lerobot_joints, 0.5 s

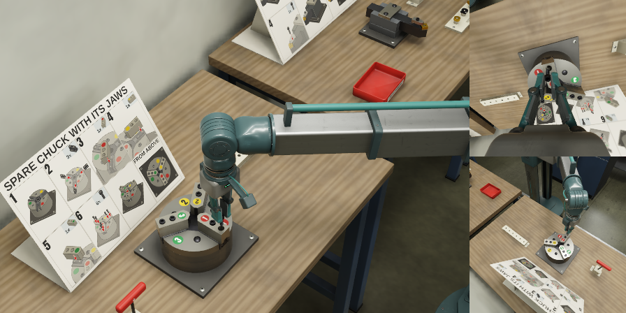R joints 47 93 175 173 0 -94 55, 600 -588 178, 0 0 -100, 98 -21 0, 11. Torso joints 687. Base. Camera 1376 56 1390, -55 -43 -72, -61 79 -1
{"j1.pos": 46.9, "j2.pos": 93.5, "j3.pos": 174.9, "j4.pos": 172.6, "j5.pos": 0.0, "j6.pos": -93.7, "j7.pos": 55.0, "grip.pos": 11, "t1.pos": 686.9, "forward.pos": 0.0, "left.pos": 0.0, "turn_left.pos": 0.0}

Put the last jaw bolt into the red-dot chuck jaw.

{"j1.pos": 46.8, "j2.pos": 93.0, "j3.pos": 174.9, "j4.pos": 172.7, "j5.pos": 0.1, "j6.pos": -93.1, "j7.pos": 55.2, "grip.pos": 0, "t1.pos": 687.0, "forward.pos": 0.0, "left.pos": 0.0, "turn_left.pos": 0.0}
